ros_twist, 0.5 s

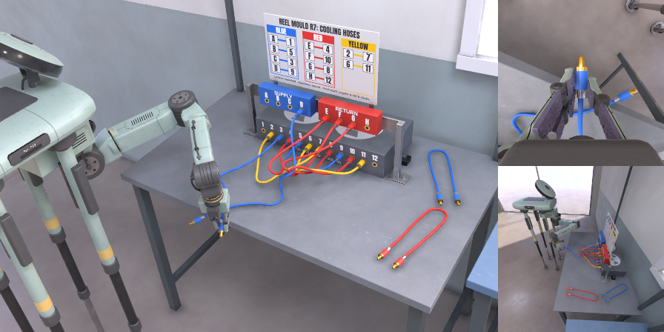R 348 -438 48, 20 11 -97, -51 86 0, 16. Base. Camera -543 -1355 1210, 61 52 -60, 59 -80 -11

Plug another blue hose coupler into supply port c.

twist: {linear: {x: 0.064, y: 0.011, z: 0.089}, angular: {x: -0.28, y: 0.35, z: 0.57}}
gripper: {position: 0.000}
cmd_vel: {linear: {x: 0.000, y: 0.000}, angular: {z: 0.000}}
